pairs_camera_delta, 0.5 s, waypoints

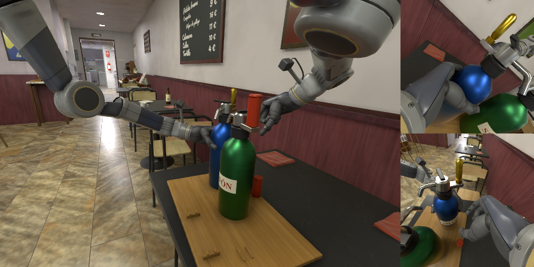R 184 -15 608, -48 85 19, -18 -31 93, 23, tips 15 20 124, 15 73 125, 6 43 74, -10 40 66, -21 39 59. L 87 32 657, 61 45 -65, -78 18 -60, 86, tips 15 7 123, 21 -94 125, 4 -94 126, -12 -94 123, -28 -94 108. Base. Camera 409, 2 -95 -32

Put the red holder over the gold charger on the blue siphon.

R: position x=+5 y=+110 z=+2 rotation rx=+10.1 ry=-12.7 rz=-30.3 grip=+3 thumb thumb_x=+0 thumb_y=-1 thumb_z=+0 index index_x=+0 index_y=+2 index_z=+0 middle middle_x=+0 middle_y=+0 middle_z=+1 ring ring_x=+0 ring_y=+0 ring_z=+0 little little_x=+0 little_y=+0 little_z=+1 | L: position x=+0 y=+0 z=+0 rotation rx=-0.2 ry=+0.0 rz=+0.1 grip=-15 thumb thumb_x=-4 thumb_y=-47 thumb_z=-1 index index_x=+0 index_y=+17 index_z=+1 middle middle_x=+1 middle_y=+24 middle_z=-3 ring ring_x=+0 ring_y=+9 ring_z=+1 little little_x=+1 little_y=+6 little_z=+2 | base forward=+0 left=+0 turn_left=+0.0
